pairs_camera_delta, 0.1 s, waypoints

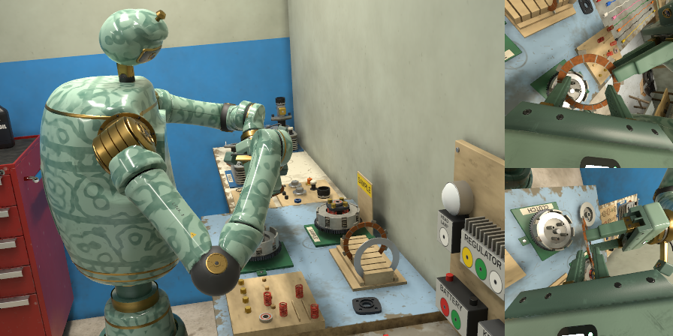R 29 37 1342, -5 38 92, -14 -92 37, 16. L 26 52 1399, 15 91 -38, -66 -19 -72, 64. Base. Camera 1519, -7 -95 -31

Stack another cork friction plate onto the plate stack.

R: position x=+1 y=-5 z=-12 rotation rx=-0.1 ry=+0.1 rz=+0.4 | L: position x=+0 y=+0 z=+0 rotation rx=+0.0 ry=-0.1 rz=-0.1 grip=+3 | base forward=+0 left=+0 turn_left=+0.0
